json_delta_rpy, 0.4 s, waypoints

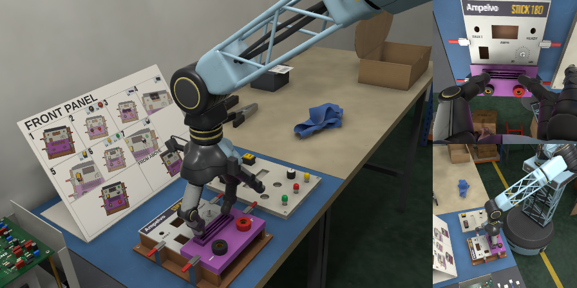R 780 181 92, 1 1 -100, -45 -89 -1, 58, tips 0 -43 175, 30 120 161, 0 38 178, -30 121 160. Camera 592 814 621, 23 -85 -48, -97 -22 -7

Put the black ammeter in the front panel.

{"arm": {"position": {"x": 11.3, "y": -140.4, "z": 15.9}, "rotation": {"roll": -0.4, "pitch": 0.2, "yaw": 0.2}, "grip": 0.46, "thumb": {"thumb_x": 0.0, "thumb_y": -5.2, "thumb_z": 0.5}, "index": {"index_x": 0.0, "index_y": 5.1, "index_z": -4.4}, "middle": {"middle_x": 0.0, "middle_y": 6.9, "middle_z": 0.2}, "ring": {"ring_x": 0.0, "ring_y": 3.7, "ring_z": -3.6}}}
